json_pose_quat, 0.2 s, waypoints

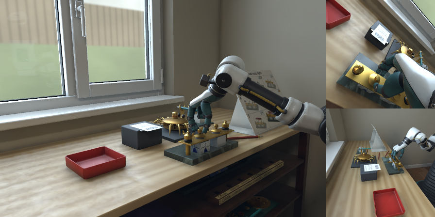R 537 -337 96, 0 0 -100, 88 -48 0, 24, tips 15 27 124, 24 66 125, 6 67 125, -10 40 66, -22 39 59. Base. Camera 384 495 317, 32 -93 -18, -95 -32 -2
{"arm": {"position": [0.537, -0.337, 0.096], "rotation": [0.000, 0.861, 0.509, -0.002], "gripper": 0.024, "thumb": [0.015, 0.027, 0.124], "index": [0.024, 0.066, 0.125], "middle": [0.006, 0.067, 0.125], "ring": [-0.010, 0.040, 0.066], "little": [-0.022, 0.039, 0.059]}, "base": [0.000, 0.000, 0.000]}

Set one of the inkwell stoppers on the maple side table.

{"arm": {"position": [0.537, -0.338, 0.096], "gripper": 0.011, "thumb": [0.015, 0.033, 0.124], "index": [0.024, 0.057, 0.125], "middle": [0.006, 0.060, 0.125], "ring": [-0.010, 0.039, 0.065], "little": [-0.021, 0.039, 0.059]}, "base": [0.000, 0.001, 0.000]}
